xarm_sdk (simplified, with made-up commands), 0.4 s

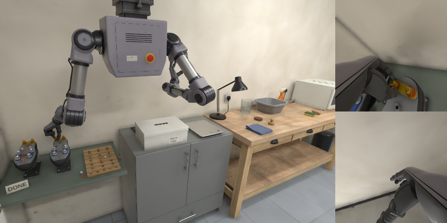R 237 -423 664, 2 -73 68, 82 40 41, 96, tips 15 -12 123, 26 105 124, 5 106 125, -16 106 122, -40 102 103. L 371 435 191, 0 -2 -100, -64 -77 1, 12, tips 15 -27 125, 22 -65 125, 5 -43 74, -11 -40 66, -27 -37 59. Base. Camera -971 302 813, 83 -43 -34, -45 -89 3
right.set_servo_cartesian([236.5, -423.0, 664.3, 30.9, 37.2, -43.8])
right.set_gripper_position(850)
right.move_thumb(15.0, -12.1, 123.1)
right.move_index(25.9, 105.4, 124.4)
right.move_middle(5.0, 106.3, 125.3)
right.move_ring(-16.1, 106.2, 121.7)
right.move_little(-39.7, 102.0, 103.2)
left.set_servo_cartesian([370.6, 435.3, 190.9, 179.3, -0.6, -40.0])
left.set_gripper_position(104)
left.move_thumb(14.8, -27.4, 124.5)
left.move_index(22.1, -65.2, 125.4)
left.move_middle(5.0, -43.2, 74.0)
left.move_ring(-11.3, -40.4, 66.0)
left.move_little(-27.0, -37.5, 59.1)
base.move(0.0, 0.0, 0.0)

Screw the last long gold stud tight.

right.set_servo_cartesian([236.6, -422.9, 664.3, 30.9, 37.2, -43.8])
left.set_servo_cartesian([370.3, 433.4, 190.6, 179.6, 0.1, 8.5])
left.set_gripper_position(107)
left.move_thumb(14.6, -27.1, 124.5)
left.move_index(22.0, -65.1, 125.4)
left.move_middle(5.0, -43.2, 74.1)
left.move_ring(-11.4, -40.4, 66.1)
left.move_little(-27.3, -37.6, 59.0)
